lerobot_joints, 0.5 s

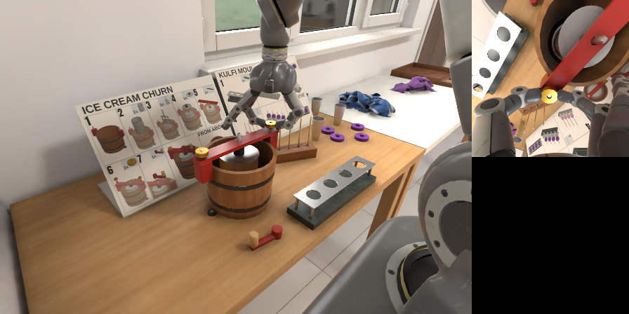R joints 33 29 4 101 -18 58 -75, 537 -269 188, 0 0 -100, 84 54 0, 24, tips 0 -26 157, 30 115 165, 0 21 158, -30 115 164. Torso joints 752. Camera 102 248 503, 63 -57 -52, -67 -74 -1
{"j1.pos": 32.8, "j2.pos": 28.8, "j3.pos": 4.4, "j4.pos": 101.3, "j5.pos": -18.4, "j6.pos": 58.3, "j7.pos": -75.3, "grip.pos": 16, "thumb_x.pos": 0.0, "thumb_y.pos": -26.5, "thumb_z.pos": 156.8, "index_x.pos": 30.3, "index_y.pos": 114.9, "index_z.pos": 164.6, "middle_x.pos": 0.0, "middle_y.pos": 20.7, "middle_z.pos": 158.5, "ring_x.pos": -30.3, "ring_y.pos": 115.5, "ring_z.pos": 164.2, "t1.pos": 751.9}

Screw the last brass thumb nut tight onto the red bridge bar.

{"j1.pos": 21.9, "j2.pos": 29.3, "j3.pos": -9.7, "j4.pos": 100.9, "j5.pos": -9.6, "j6.pos": 58.8, "j7.pos": -19.8, "grip.pos": 6, "thumb_x.pos": 0.0, "thumb_y.pos": -14.8, "thumb_z.pos": 151.9, "index_x.pos": 30.3, "index_y.pos": 99.5, "index_z.pos": 174.4, "middle_x.pos": 0.0, "middle_y.pos": 3.8, "middle_z.pos": 150.5, "ring_x.pos": -30.3, "ring_y.pos": 100.4, "ring_z.pos": 174.2, "t1.pos": 751.9}
